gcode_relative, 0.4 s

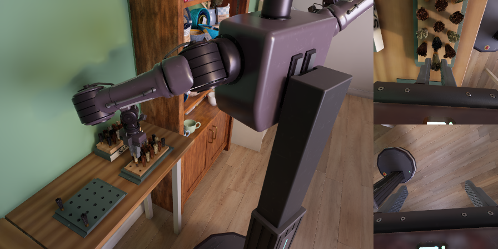R 192 -590 490, 0 0 -100, 0 -100 0, 110. L 449 260 107, 0 0 -100, -92 -39 0, 18. Base. Camera -357 597 839, 65 -51 -56, -61 -79 1

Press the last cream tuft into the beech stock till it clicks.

T2 G91 G1 X1.2 Y-1.7 Z-9.0 A0.0 B0.0 C0.0 S0.0
